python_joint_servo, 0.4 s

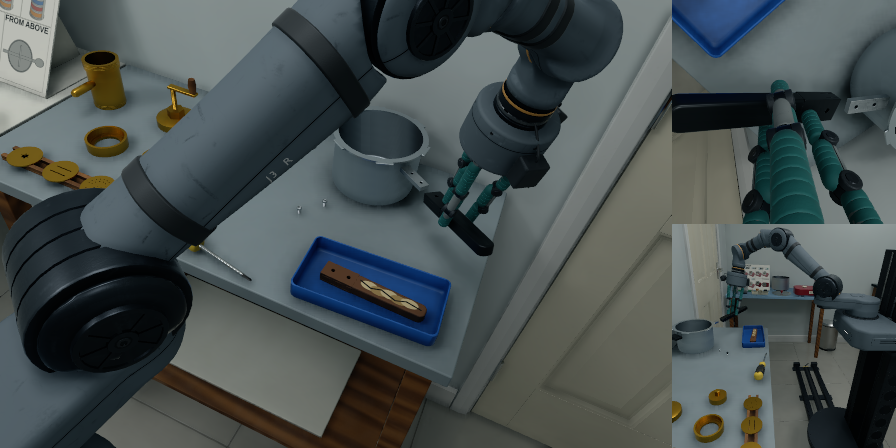R joints 8 25 46 68 -7 75 110, 647 -226 120, 16 15 -98, -18 98 12, 32. Torso joints 720. Base. Camera 66 -242 592, 68 23 -69, 41 -91 10
arm.servo_j([0.138, 0.439, 0.801, 1.191, -0.124, 1.305, 1.921])
arm.gripper.move(0.032)
torso.move(0.720)
base.move(0.000, 0.000, 0.000)

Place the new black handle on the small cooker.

arm.servo_j([0.128, 0.435, 0.803, 1.186, -0.126, 1.301, 1.937])
arm.gripper.move(0.024)
